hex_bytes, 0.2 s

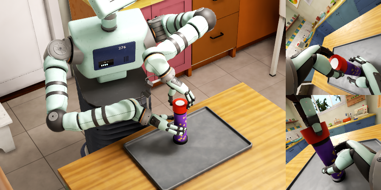R 71 1180 1344, 84 42 35, 39 0 -92, 60, tips 13 3 105, 18 75 105, 3 75 106. L 76 1085 1345, 0 100 3, -95 -1 31, 49, tips 13 -7 105, 18 -68 105, 3 -69 105. Base. Camera 1270, -3 61 79, 100 6 0

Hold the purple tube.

8008008008008008003FF800800800800800800800800800801803825800800800911800800800800800800800800800800800800
